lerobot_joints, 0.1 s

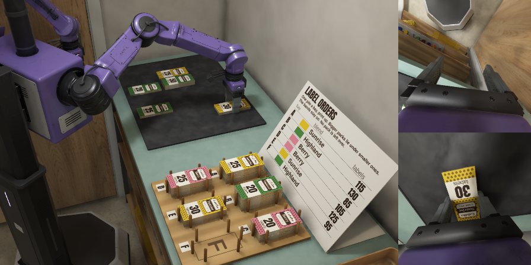R joints 114 -8 -51 75 76 -77 6, 561 -452 880, 0 0 -100, 57 82 0, 57. L joints 168 16 31 141 -19 -48 51, 310 130 935, 0 0 -100, 26 97 0, 94. Torso joints 693. Base. Camera -640 -1158 1831, 64 46 -62, 58 -81 0
{"right_j1.pos": 114.1, "right_j2.pos": -8.1, "right_j3.pos": -50.5, "right_j4.pos": 74.9, "right_j5.pos": 76.5, "right_j6.pos": -77.5, "right_j7.pos": 6.3, "right_grip.pos": 61, "left_j1.pos": 167.6, "left_j2.pos": 16.2, "left_j3.pos": 30.7, "left_j4.pos": 140.7, "left_j5.pos": -19.0, "left_j6.pos": -47.8, "left_j7.pos": 50.9, "left_grip.pos": 100, "t1.pos": 693.4, "forward.pos": 0.0, "left.pos": 0.0, "turn_left.pos": 0.0}

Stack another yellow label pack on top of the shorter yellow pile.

{"right_j1.pos": 114.7, "right_j2.pos": -8.3, "right_j3.pos": -50.7, "right_j4.pos": 74.9, "right_j5.pos": 76.3, "right_j6.pos": -78.1, "right_j7.pos": 6.7, "right_grip.pos": 50, "left_j1.pos": 167.6, "left_j2.pos": 16.2, "left_j3.pos": 30.7, "left_j4.pos": 140.7, "left_j5.pos": -19.0, "left_j6.pos": -47.8, "left_j7.pos": 50.9, "left_grip.pos": 100, "t1.pos": 693.4, "forward.pos": 0.0, "left.pos": 0.1, "turn_left.pos": 0.0}
